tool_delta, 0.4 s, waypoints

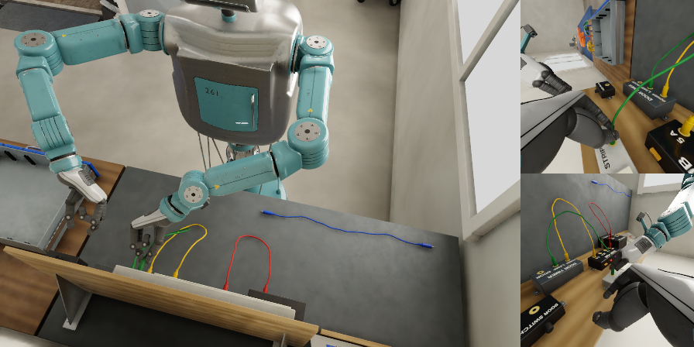R -418 766 327, -32 62 -71, 95 23 -23, 17, tips 15 25 124, 15 69 125, 6 44 74. L -277 827 272, -16 61 -78, 97 -5 -24, 0, tips 17 -39 124, 16 -55 125, 7 -45 63. Base. Camera 1947, 0 85 53, 100 0 0

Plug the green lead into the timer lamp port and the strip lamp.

R500500503500500500499t500500500i500500499m500500500 L497503505499499500500t499492497i501509497m500500500 B500500500
